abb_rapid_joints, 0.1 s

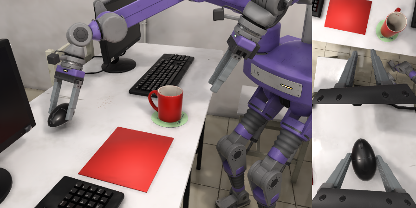R joints 1 65 100 18 58 142, 771 -134 52, 42 25 -87, 51 -86 0, 61. L joints 3 1 122 17 62 141, 424 139 184, 35 -24 -90, -52 -86 3, 32. Torso joints 276. Camera 866 646 487, -41 -77 -48, -88 47 0
T_ROB_R: MoveAbsJ [1.3,65.0,100.5,18.1,57.7,141.5], vmax, fine, tool0;
T_ROB_R: g_MoveTo 61.5;
T_ROB_L: MoveAbsJ [3.0,0.8,121.7,17.5,62.1,140.7], vmax, fine, tool0;
T_ROB_L: g_MoveTo 32.3;
Set_torso [276.1];

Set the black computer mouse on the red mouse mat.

T_ROB_R: MoveAbsJ [-2.2,57.5,104.9,15.9,56.8,145.5], vmax, fine, tool0;
T_ROB_R: g_MoveTo 51.9;
